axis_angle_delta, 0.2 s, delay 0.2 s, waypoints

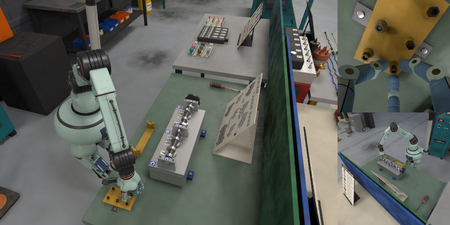R 373 -345 28, -1 0 -100, 0 100 0, 19, tips 0 -18 147, 15 9 146, -15 8 147. Base. Camera 714 -770 945, -26 70 -66, 94 33 -2

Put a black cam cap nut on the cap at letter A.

position: -0.1 -0.1 0.0; rotation: -0.90 0.09 -0.43 0.7; gripper: 0.7; thumb: 0.0 0.7 0.0; index: -0.5 -0.3 0.0; middle: 0.7 -0.4 -0.1
base: 0.0 0.0 0.0
